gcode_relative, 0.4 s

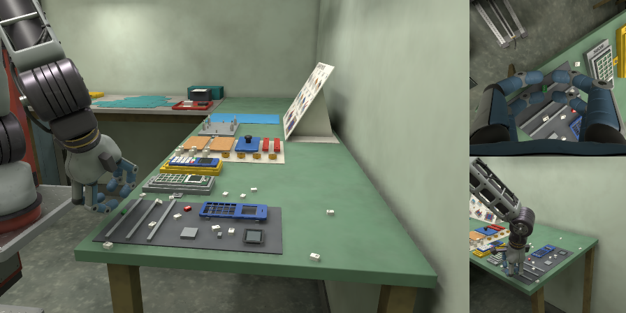R 655 -88 857, 4 44 -90, 41 81 41, 11, tips 18 -14 130, 18 13 131, -18 13 131, -18 -13 131. Base. Camera 964 -663 1141, -11 95 -31, 99 12 0

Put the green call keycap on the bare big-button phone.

G91 G1 X-0.2 Y-0.7 Z-18.2 A0.6 B-0.5 C0.7 S13.4
